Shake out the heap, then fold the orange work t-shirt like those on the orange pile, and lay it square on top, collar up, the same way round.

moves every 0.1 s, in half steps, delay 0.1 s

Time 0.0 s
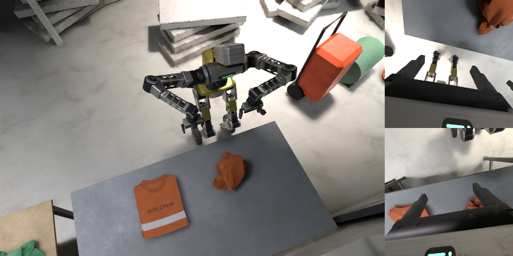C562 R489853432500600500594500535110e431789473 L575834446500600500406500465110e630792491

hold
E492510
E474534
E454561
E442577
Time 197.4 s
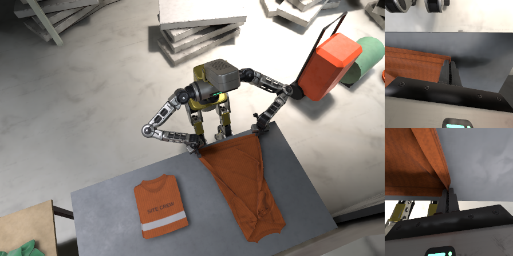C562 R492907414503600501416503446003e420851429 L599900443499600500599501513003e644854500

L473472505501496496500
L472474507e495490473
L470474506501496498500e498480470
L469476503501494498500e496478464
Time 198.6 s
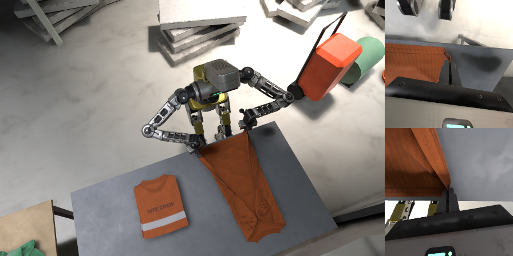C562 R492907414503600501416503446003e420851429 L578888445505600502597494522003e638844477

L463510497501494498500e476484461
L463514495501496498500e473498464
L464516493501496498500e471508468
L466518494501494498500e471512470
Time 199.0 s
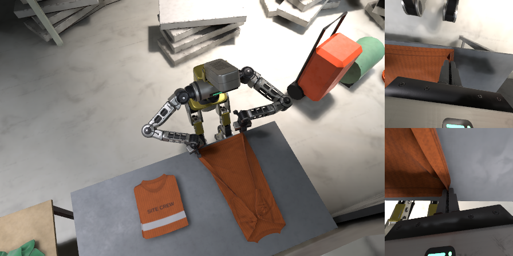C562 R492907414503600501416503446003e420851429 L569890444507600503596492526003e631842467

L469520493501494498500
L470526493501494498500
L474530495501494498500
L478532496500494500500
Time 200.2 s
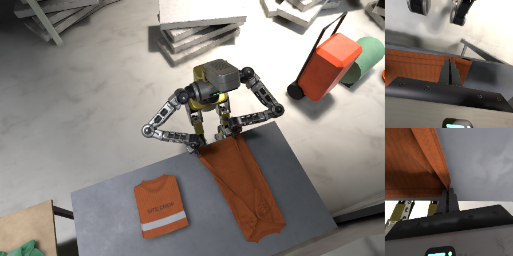C562 R492907414503600501416503446003e420851429 L558903442510599504593490534003e622849460

L494516498
L496512499
hold
hold
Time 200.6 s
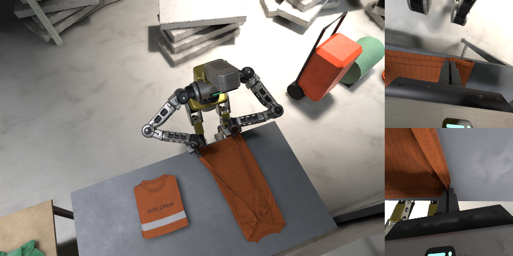C562 R492907414503600501416503446003e420851429 L557905442510599504593490535003e621850460

hold
L500500500500500500519
hold
hold
hold
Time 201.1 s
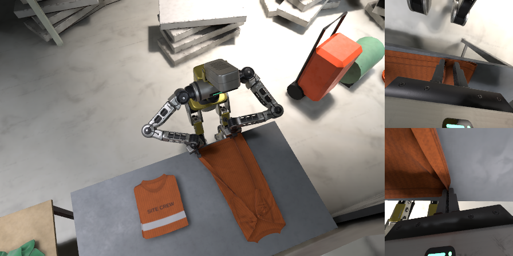C562 R492907414503600501416503446003e420851429 L557905442510599504593490535022e621850460

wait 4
L498492499
L496484499499500502500
L497472497499500504500
L499466497498500506500
L504464500497500508500
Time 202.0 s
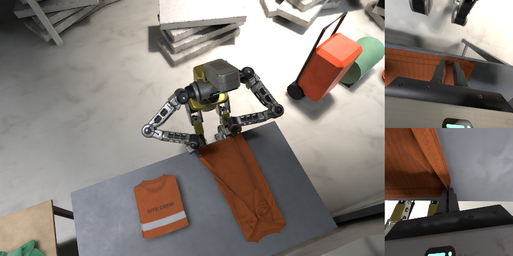C562 R492907414503600501416503446003e420851429 L557900441508600503593492535022e622848460

L510466502497500508500
L518470504497500508500
L525476507498500506500
L523484506499500504500
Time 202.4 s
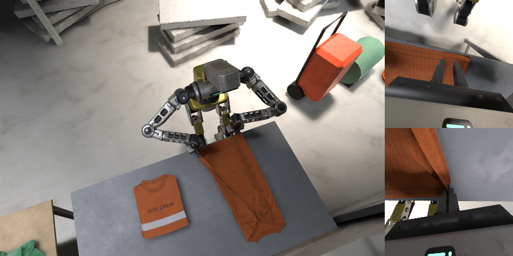C562 R492907414503600501416503446003e420851429 L560893442502600500594498535022e628845464

L518490504499500504500
hold
L504500501
hold
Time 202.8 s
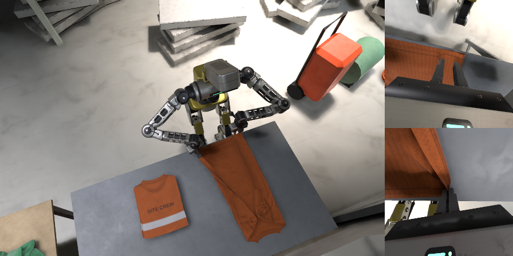C562 R492907414503600501416503446003e420851429 L563891443500600499594500535022e631844467

hold
R500496500 L506498502500500500540
R501488503501502503500 L514496503500500500540
R506476507 L521496506502500501536
R510468508499502504500 L525496507
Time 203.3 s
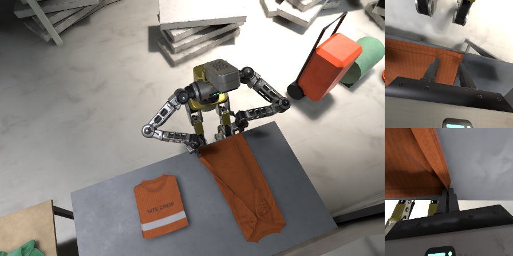C562 R493905414502600502415502447003e421851428 L565891444500600500594500535067e633843469

R514466507499504504500 L527496508
R515468510499506504500 L525496507
R519472511499506504500 L521498508
R523474513499504504500 L517500506
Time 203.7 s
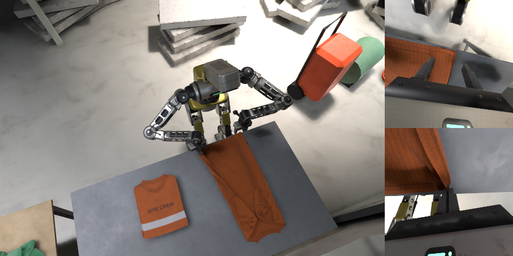C562 R496898416499600500413500450003e426852424 L571890445500600500594500535067e637842475

R525476513499504504500 L516500504
R527480514499504504500e533502474 L514500503
R528484517499504504500e534490470 L513500505
R530486517499504502500e536486471 L513500505
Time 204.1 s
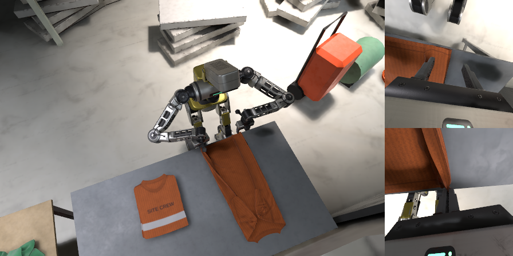C562 R501893419497600499412497453003e434852418 L574890446500600500594500535067e639842478

R531490516499504502500e538488471 L512500502
R531494516499504504500e540488472 L512502502
R532500516499504504500e542488473 L511502504
R532506516499506502500e541486477 L511502504
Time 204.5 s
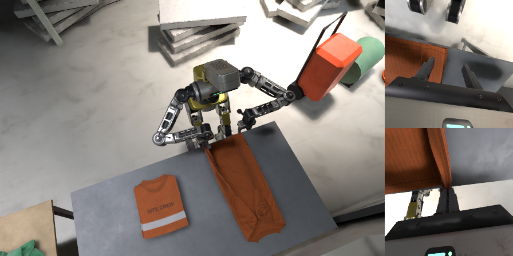C562 R508891423494600498411494455003e442850412 L577890447500600500594500535067e641841481

R532508516499506502500e540486478 L511504504
R533510514499504502500e542486479 L511504504
R531514514499504502500e539488482 L509504503
R529516513499504502500e540486485 L508504501
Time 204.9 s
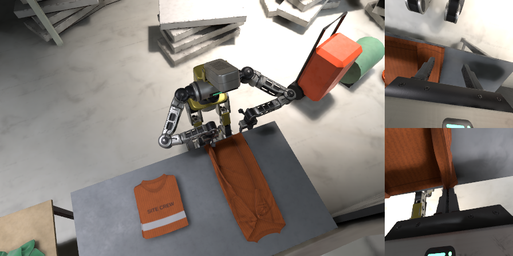C562 R515893426492600498409492459003e451847408 L579891448500600500594500535067e642841483

R527520512499504502500e539486487 L508504503
R524524511499506502500 L508506503
R520528509499506502500 L504506501
R516530508499504502500 L502504501
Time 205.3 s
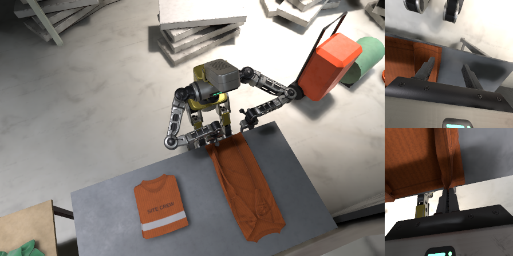C562 R521898429491600497408490463003e459847406 L581892448500600500594500535067e643841485

R512526507498504499500 L502502501
R508520503 L502502501
R504510501500502500500
hold
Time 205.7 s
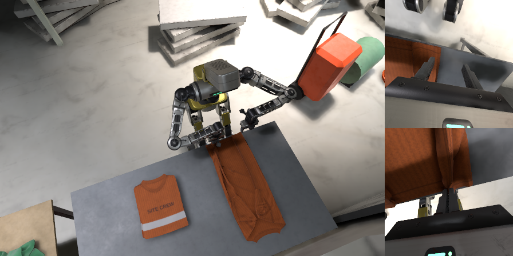C562 R523903430490599497407490465003e461849406 L581892448500600500594500535067e643842485

hold
hold
R502508501501500498500
R504514501500500494500
R504510501
